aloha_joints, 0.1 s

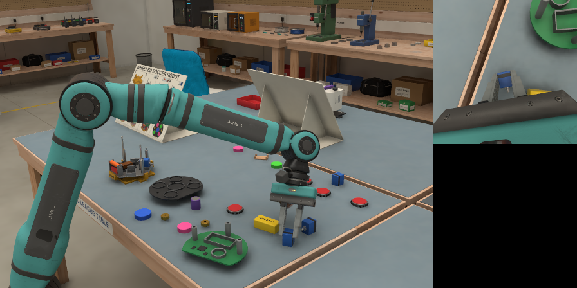R joints 27 17 95 -26 84 -55, 635 -403 35, -41 -28 -87, -57 82 1, 25. Base. Camera -100 -1189 670, 52 78 -34, 82 -57 -4
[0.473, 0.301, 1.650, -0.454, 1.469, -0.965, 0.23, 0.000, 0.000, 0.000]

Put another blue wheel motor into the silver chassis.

[0.461, 0.287, 1.635, -0.449, 1.501, -0.968, 0.00, 0.000, 0.000, 0.000]
